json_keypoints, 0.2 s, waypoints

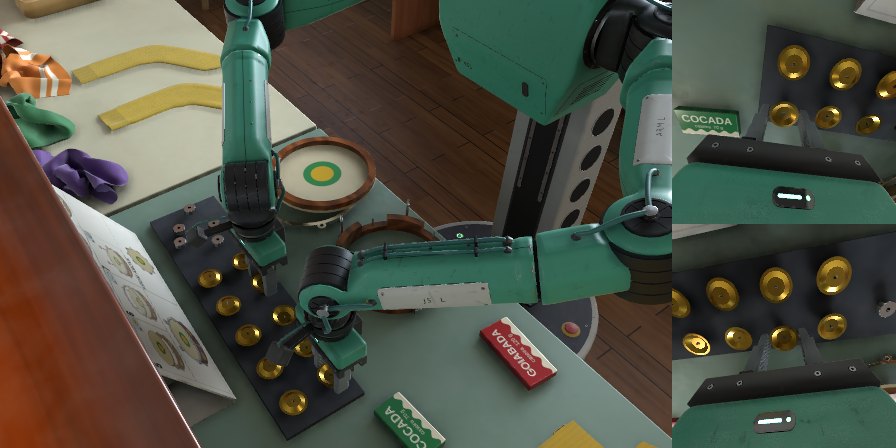R 670 21 42, 0 1 -100, -1 -100 -1, 42. L 680 236 41, 1 -1 -100, -2 -100 1, 42. Base. Camera 968 675 877, -40 -58 -71, -82 58 -1
{"right": {"points": [670.4, 19.8, 161.7, 670.4, 51.9, 41.9, 669.7, -10.5, 41.5]}, "left": {"points": [679.0, 237.3, 161.3, 679.3, 205.0, 41.6, 680.4, 267.4, 41.0]}, "base": [0.0, 0.0, 0.000]}

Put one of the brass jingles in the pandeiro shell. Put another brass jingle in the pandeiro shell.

{"right": {"points": [648.4, 17.4, 192.5, 649.5, 45.8, 72.8, 647.4, -8.6, 72.2]}, "left": {"points": [668.8, 232.4, 186.2, 666.6, 204.0, 66.5, 672.2, 258.3, 66.0]}, "base": [0.0, -0.1, 0.000]}
